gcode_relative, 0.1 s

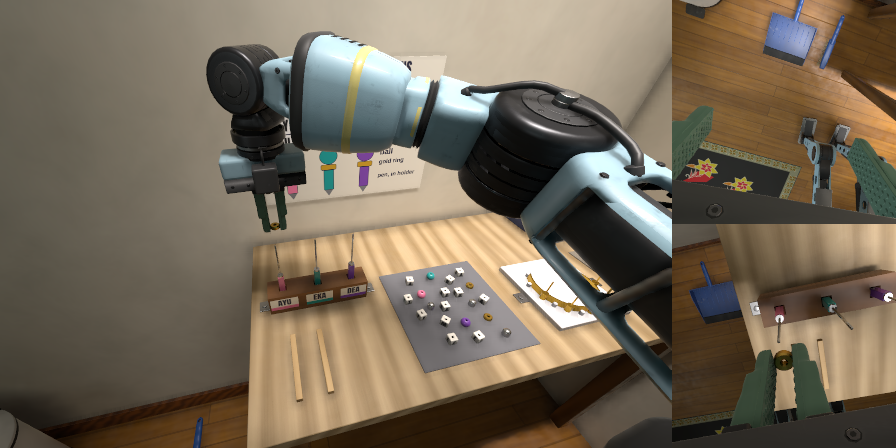R 594 -41 207, -1 -1 -100, -6 -100 1, 15. L 489 382 245, 0 0 -100, 0 -100 0, 110. Base. Head -18 36. Camera 223 -27 463, 77 -25 -59, -31 -95 0

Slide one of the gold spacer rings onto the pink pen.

T1 G91 G1 X1.0 Y0.6 Z-3.2 A0.0 B0.0 C0.0 S0.0
